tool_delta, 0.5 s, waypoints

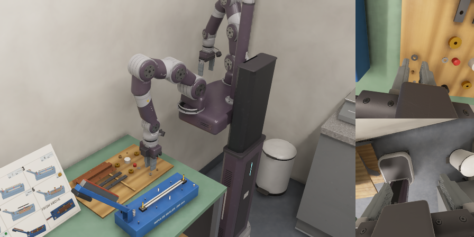R 206 874 2012, 0 100 0, 63 0 77, 94. L -74 1062 1343, 0 100 0, -73 0 68, 23. Base. Camera 1127, 2 51 86, 100 -5 0

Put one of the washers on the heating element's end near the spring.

R500500500 L500499534500500500500 B500500500
